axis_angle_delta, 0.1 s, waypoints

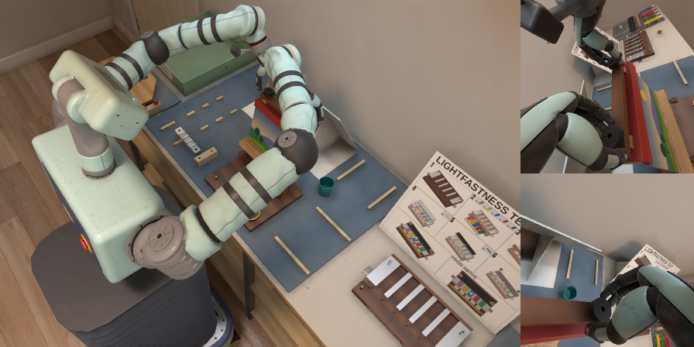R 552 -73 321, -22 -2 -98, 77 -62 -16, 34, tips 13 16 105, 18 64 106, 3 62 106. L 550 79 321, -22 1 -97, -50 86 12, 33, tips 12 -17 104, 18 -63 106, 3 -62 106. Base. Camera -46 -626 1192, 37 45 -81, 78 -62 1

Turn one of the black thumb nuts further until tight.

right position: -0.1 0.0 0.0; rotation: 0.24 0.02 0.97 28.3; gripper: 3.5; thumb: 0.0 0.0 0.0; index: 0.0 0.0 0.0; middle: 0.0 0.1 0.0
left position: -0.1 -0.2 0.1; rotation: 0.21 0.00 0.98 27.1; gripper: 3.5; thumb: 0.0 0.1 0.0; index: 0.0 -0.1 0.0; middle: 0.0 -0.1 0.0
base: 0.0 0.0 0.0
